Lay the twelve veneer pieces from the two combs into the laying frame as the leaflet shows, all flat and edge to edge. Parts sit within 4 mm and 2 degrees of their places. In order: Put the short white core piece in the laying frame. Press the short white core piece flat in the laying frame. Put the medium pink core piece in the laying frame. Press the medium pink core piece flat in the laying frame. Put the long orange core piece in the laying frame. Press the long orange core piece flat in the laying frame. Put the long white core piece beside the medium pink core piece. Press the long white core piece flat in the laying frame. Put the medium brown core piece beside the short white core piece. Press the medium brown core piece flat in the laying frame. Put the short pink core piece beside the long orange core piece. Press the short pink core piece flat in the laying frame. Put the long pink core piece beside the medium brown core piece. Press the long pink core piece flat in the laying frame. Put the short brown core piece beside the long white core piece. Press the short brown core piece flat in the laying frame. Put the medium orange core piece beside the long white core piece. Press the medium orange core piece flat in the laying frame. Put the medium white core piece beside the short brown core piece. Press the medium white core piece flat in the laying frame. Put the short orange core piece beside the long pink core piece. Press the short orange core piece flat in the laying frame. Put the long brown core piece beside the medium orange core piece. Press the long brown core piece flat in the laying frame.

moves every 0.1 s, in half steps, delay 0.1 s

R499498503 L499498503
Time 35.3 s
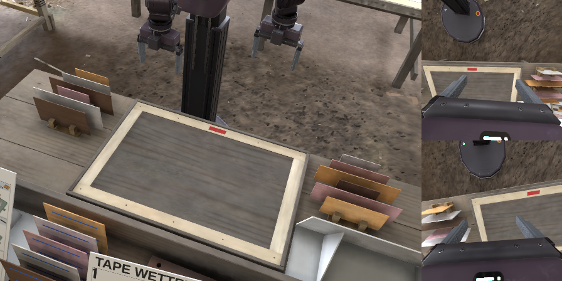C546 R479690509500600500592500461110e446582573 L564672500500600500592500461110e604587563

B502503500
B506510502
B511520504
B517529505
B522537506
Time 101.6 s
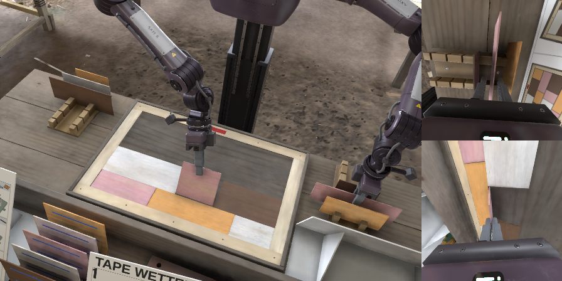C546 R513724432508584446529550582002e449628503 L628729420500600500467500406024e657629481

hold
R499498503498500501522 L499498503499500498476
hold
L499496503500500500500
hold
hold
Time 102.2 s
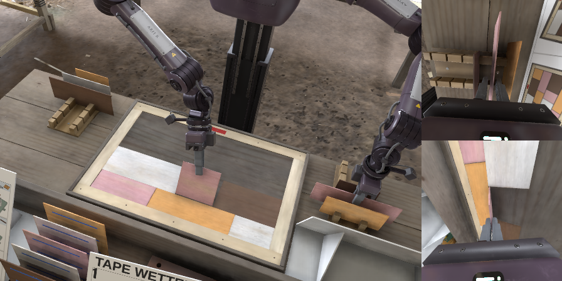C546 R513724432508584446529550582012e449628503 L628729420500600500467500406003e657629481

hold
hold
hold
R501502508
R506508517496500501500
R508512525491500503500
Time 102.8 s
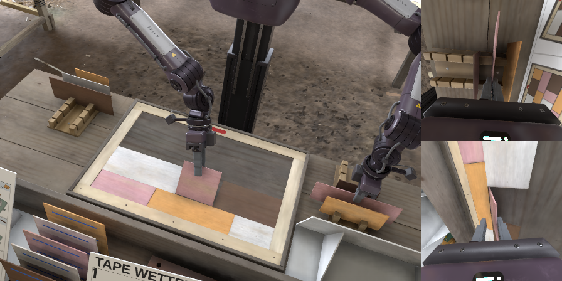C546 R514725433508583445529551581024e449628503 L628729420500600500467500406002e657629481

R508516529489500504500
R508522531491500503500e506510498
R508526529492500503500
R508526525494498502500
R508528523 L499498503
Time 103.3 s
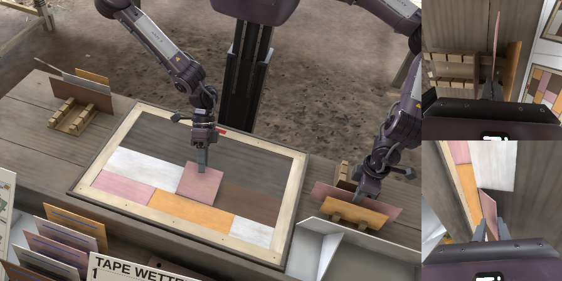C546 R516731440506579439527558577024e449631504 L628729420500600500467500406002e657629481

R504526520
R503524516
R504516520
R510506528
R503500516
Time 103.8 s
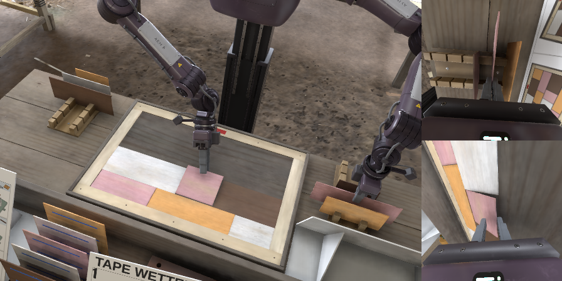C546 R519737446506578438527558577024e451636504 L628729420500600500467500406002e657629481

R488498477e506496494
R482500460e509494491
R490506476
R492508496
R489504506
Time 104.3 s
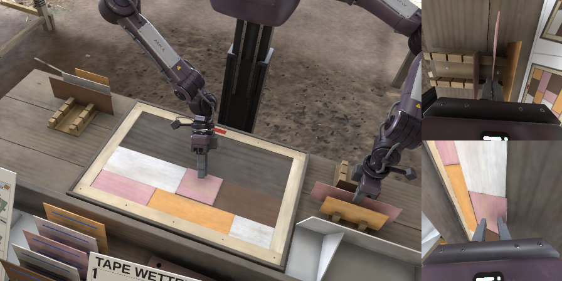C546 R516738440506578438527558577024e452635503 L628729420500600500467500406002e657629481

R484502510
R479502511
R480504503
R486504490
R490502484499502503500
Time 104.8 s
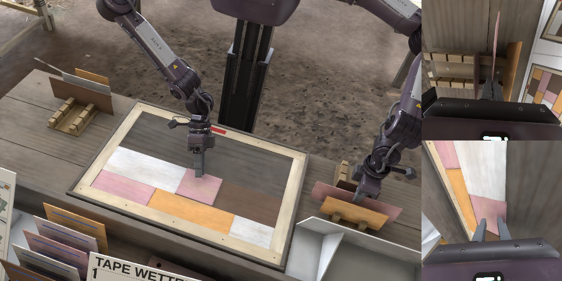C546 R514738441507578438527558577024e450634504 L628729420500600500467500406002e657629481

hold
R496502493
hold
hold
R498478501 L497474503
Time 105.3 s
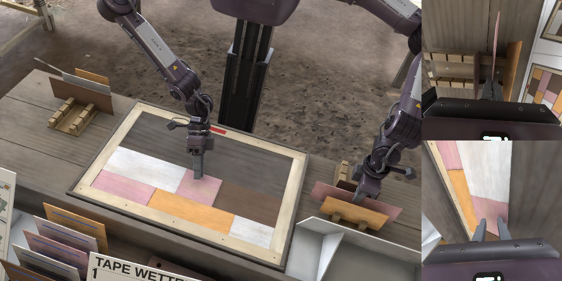C546 R513738440506578438527558577024e451635504 L628729420500600500467500406002e657629481

R494456506e482476504 L489452506
R477444525504500499500e465460514 L461448517
R453446543508500497500 L427458529
R432456554509500497500 L408474535
R416470558512500498500 L399490540
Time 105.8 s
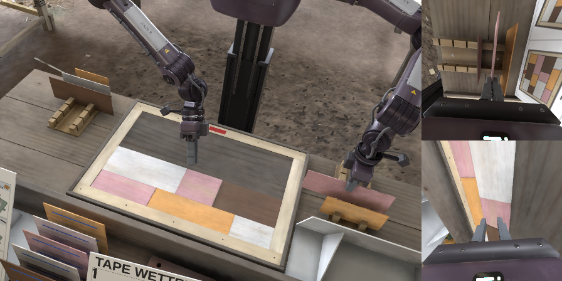C546 R504725447507581442528554579024e438625512 L614719425500600500467500406002e657627480

R412474557512502498500e441456564 L397496539e468518468
R413474556514502497500e444466578 L398498536e461508460
R415474556514500497500e446480592 L401498537e455500454
R414476558514500497500 L401496539e450496451
R412476559514500497500 L401496537492500503500e453498459
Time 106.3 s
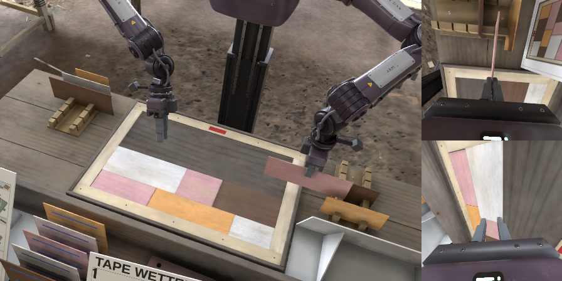C546 R480718462508588453529543585024e423616535 L586718435500600500467500406002e647629470

R412476559514502497500 L406500534485500505500e461506471
R415478562514502497500e481492595 L428502524476500510500e483516493
R417478561516500497500e487500593 L449502513468500513500e503516508
R419480565518500496500e496494582 L461502509465500514500e509516514
R419482565518502498500 L461502509465500514500e510520516
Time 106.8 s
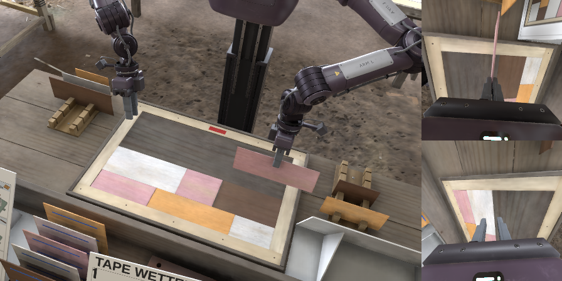C546 R456712479511593466531530590024e418612562 L567719440492597476468474409002e644632468

R419486565518502498500 L452504514470500512500
R419488567518500498500 L443506519475500508500
R421490567518500498500 L441512520481502506500
R428492562518502496500 L447518518489502504500
R447492549514502497500 L465526510
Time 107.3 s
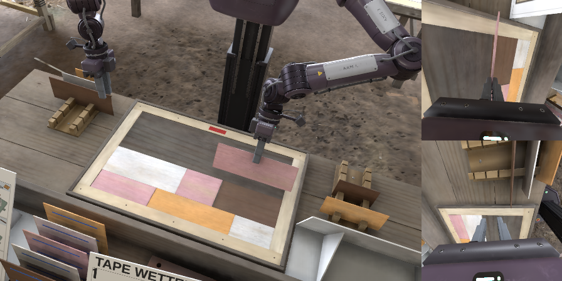C546 R434709497513597481533513593024e419612578 L552722444485589456470454417002e638640468

R467494534510500499500 L486534503
R484496516 L497534499
R497498505 L501528497499500503500
L502516499
hold
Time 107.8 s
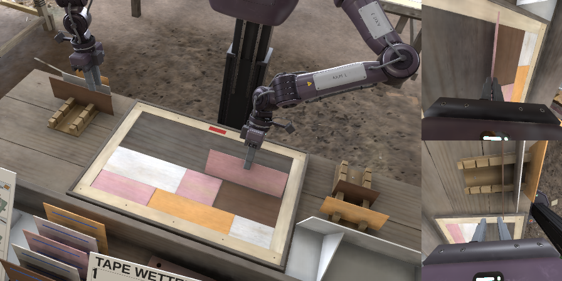C546 R429709501514598486533509594024e420612580 L549730444485588455471453417002e635643468

hold
hold
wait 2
R504498501
R506498498
hold
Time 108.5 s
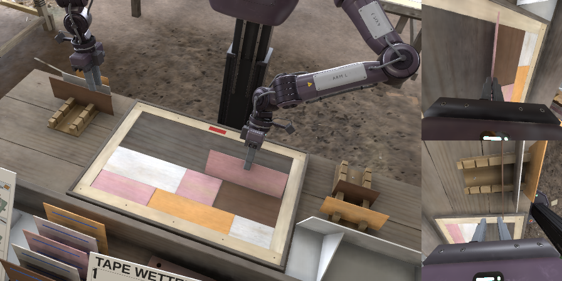C546 R429709501514598486533509594024e420612579 L549730444485588455471453417002e635643468

hold
hold
L503500501500500500522
hold
hold
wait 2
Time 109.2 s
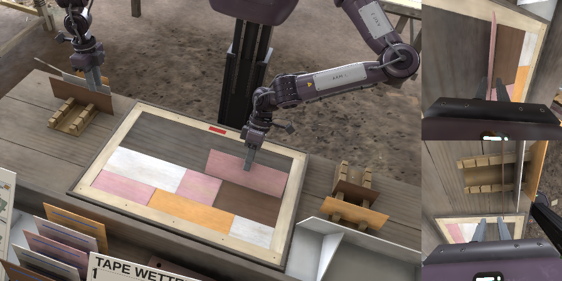C546 R429709501514598486533509594024e420612579 L549730444485588455471453417024e635643468

hold
L503500503498500501500
L504504513494500502500
L510510522491500503500
L511516526487500504500
L513518527487500506500
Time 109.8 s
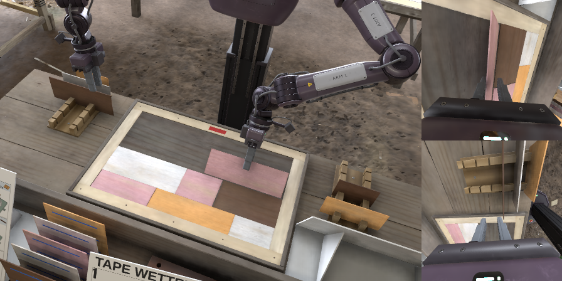C546 R429709501514598486533509594024e420612579 L550731447483586451471448419024e637642468

L515522525
R503498501 L511522520498500501500
L506522517
L508516516e489500493
L511506528e493494492
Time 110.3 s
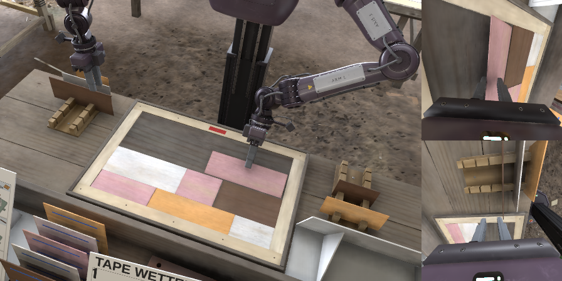C546 R429709501514598486533509594024e420612579 L552738453482583447472444422024e636642467

Le499496496
L496498482
L486500458
L492506469
L501508489
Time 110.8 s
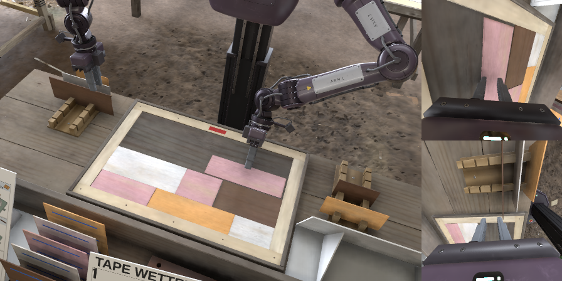C546 R429709501514598486533509594024e420612579 L551738450482583447472444422024e635642467

L511504496
L520504496
L523504494
L520504489
L511504482
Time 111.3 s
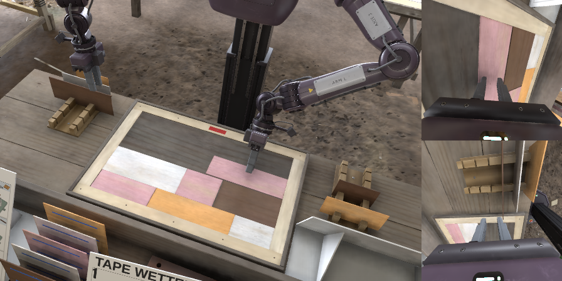C546 R429709501514598486533509594024e420612579 L553738449481583448472444422023e637641467

L505504477
hold
hold
hold
hold
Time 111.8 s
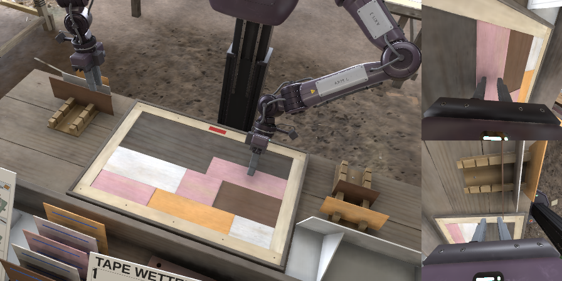C546 R429709501514598486533509594024e420612579 L554739446482583448472445421024e637641468

L505480496
L508458499
L525446504509502501500
L546446504520502502500
L565458497528502501500e554450524
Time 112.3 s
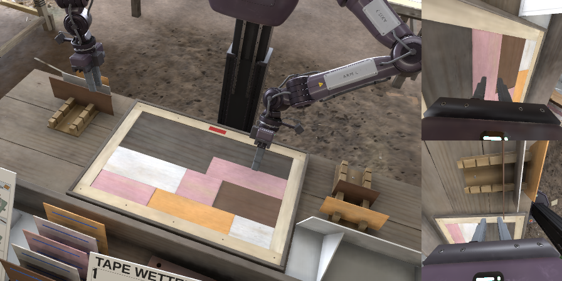C546 R429709501514598486533509594024e420612579 L559728446481587454472450418024e646635471

L575470492534504501500e551444525
L582474487537504502500
L590476485537504502500
L595478481532504502500
L599482480526502502500
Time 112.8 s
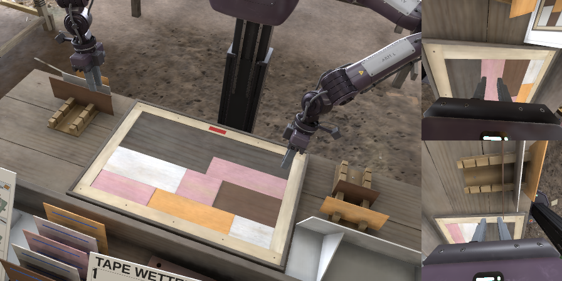C546 R429709501514598486533509594024e420612579 L579722443478596481469475408024e657624479

L600488477522502501500
L599492475517502501500
L600494471513502500500
L600496471511500501500
L599498473509500501500
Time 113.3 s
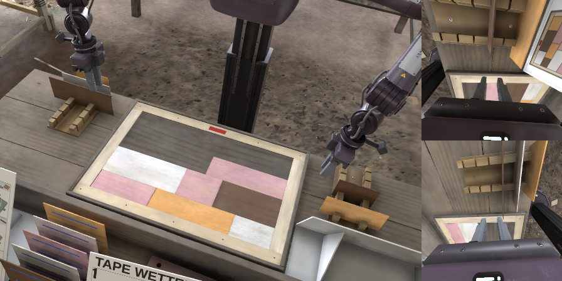C546 R430709501514598486533509594024e420612579 L607719436477597498468491406024e664617488

L599498473508502499500
L599500473510502499500
L592504473509500501500
L575522479506500500500
L554538486504500499500
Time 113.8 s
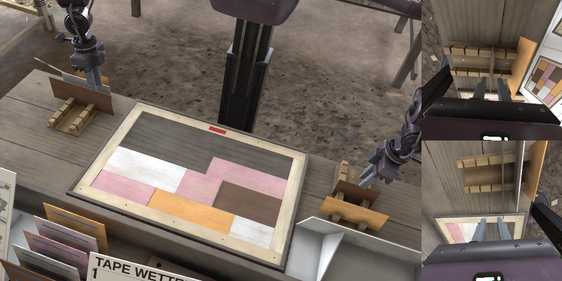C546 R430709501514598486533509594024e420612579 L635721428476597507467499406024e664618487

L531542492
L516534497
L506518500
Le495496491
hold
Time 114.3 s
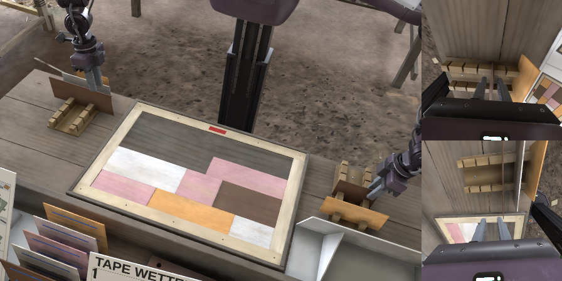C546 R430709501514598486533509594024e420612579 L639729426476597508467500406024e661620483

L499498503500500500500
hold
L501500502500500500476
hold
hold
hold
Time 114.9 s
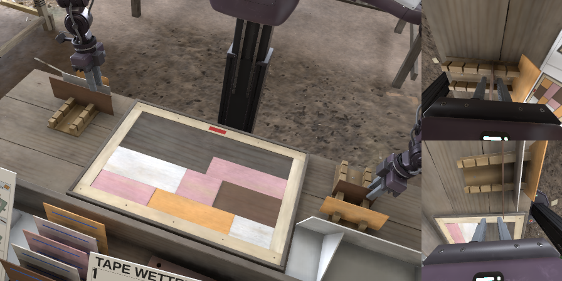C546 R430709501514598486533509594024e420612579 L639729426476597508467500406024e661620483

hold
hold
hold
hold
L499494503
L497474503
